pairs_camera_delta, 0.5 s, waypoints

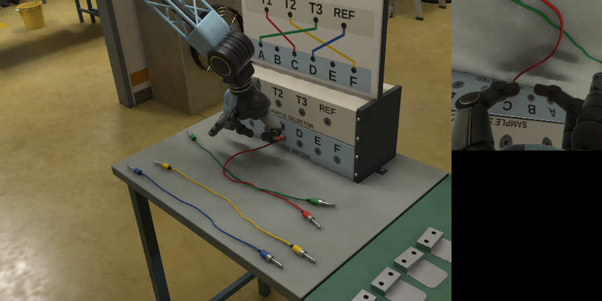R 85 -36 1331, 26 64 72, -83 -22 51, 24, tips 0 -25 158, 30 124 158, 0 23 160, -30 124 158. Camera 735, -10 -85 -52

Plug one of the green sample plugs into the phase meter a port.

position x=-104 y=-25 z=+49 rotation rx=-1.9 ry=-30.4 rz=-16.5 grip=+1 thumb thumb_x=+0 thumb_y=-1 thumb_z=+0 index index_x=+0 index_y=+0 index_z=+0 middle middle_x=+0 middle_y=+0 middle_z=+0 ring ring_x=+0 ring_y=+1 ring_z=-1
